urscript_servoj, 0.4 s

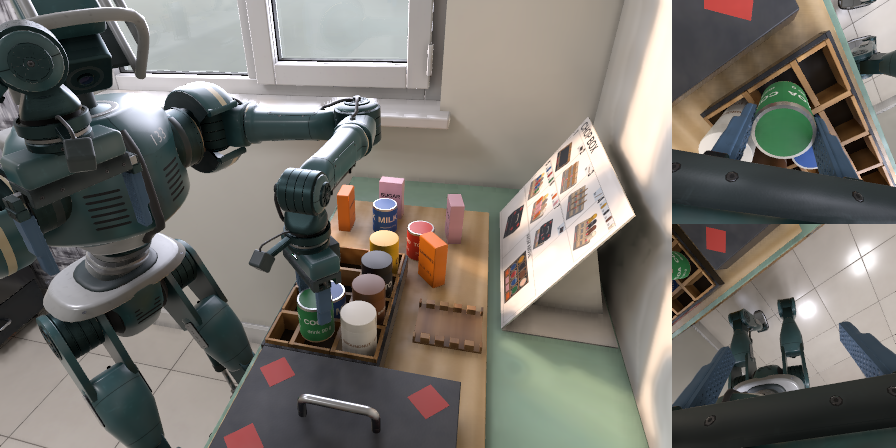R joints 143 44 -103 114 -46 98 -111, 314 -161 342, 0 0 -100, 0 -100 0, 110. L joints 92 28 -89 101 -87 92 -40, 436 71 123, 0 -1 -100, -91 41 0, 57. Torso joints 352. Base. Camera 832 -353 638, -53 66 -53, 80 60 -5
servoj([2.4989, 0.7717, -1.7892, 1.9938, -0.7941, 1.7143, -1.9367]) # right
rq_move(0) # right
servoj([1.6122, 0.4815, -1.5474, 1.7715, -1.5254, 1.5991, -0.7001]) # left
rq_move(124) # left
set_torso([0.352])
set_base([0.000, 0.000, 0.0000])

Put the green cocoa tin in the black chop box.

servoj([1.5507, 0.4764, -1.5920, 1.7700, -1.5970, 1.5464, -0.6969]) # left
rq_move(146) # left
